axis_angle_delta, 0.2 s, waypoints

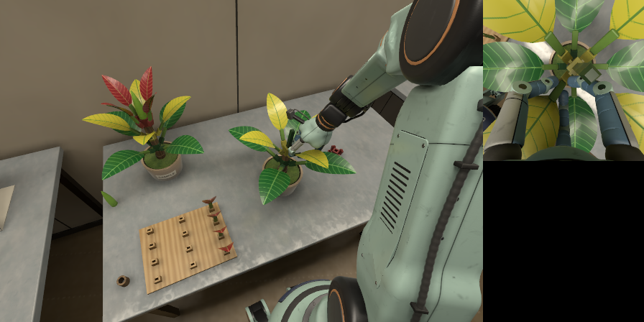R 418 -143 247, 21 26 -94, 26 -94 -20, 19, tips 0 -18 146, 15 9 146, -15 9 146. Base. Head -20 53. Camera 41 184 811, 57 -21 -80, -34 -94 0

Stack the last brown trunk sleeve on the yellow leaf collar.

position: 0.6 -0.4 2.2; gripper: 2.2; thumb: 0.0 -0.3 0.0; index: 0.2 0.1 0.0; middle: -0.3 0.2 0.0
base: 0.0 0.0 0.0
